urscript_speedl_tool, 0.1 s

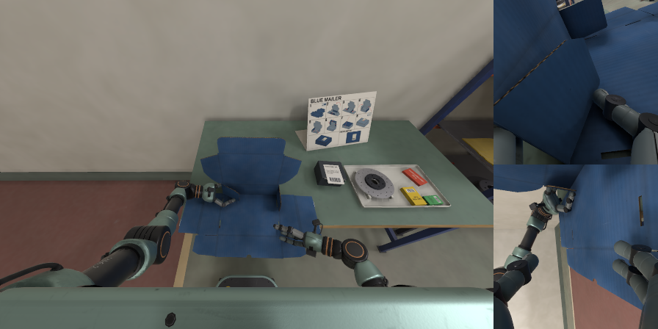R 131 655 191, -85 35 39, 37 93 -4, 84, tips 0 -51 146, 12 50 147, -12 50 147. L -67 722 389, 96 28 7, -4 37 -93, 39, tips 0 28 144, 12 -30 147, -12 -26 147. Base. Head 0 52. Camera 1545, 0 78 62, 100 0 0

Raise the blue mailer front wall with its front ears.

speedl(in_tool([-0.238, 0.006, -0.008, 0.18, 0.17, 0.30]), a=5) # right
rq_move(85) # right
set_thumb([0.000, 0.000, 0.000]) # right
set_index([0.000, 0.000, 0.000]) # right
set_middle([0.000, 0.000, 0.000]) # right
speedl(in_tool([0.003, 0.003, -0.002, 0.00, 0.00, 0.00]), a=5) # left
rq_move(167) # left
set_thumb([0.000, 0.000, 0.000]) # left
set_index([0.000, 0.000, 0.000]) # left
set_middle([0.000, 0.000, 0.000]) # left
set_base([0.000, 0.000, 0.00])
set_head([0.00, 0.00])
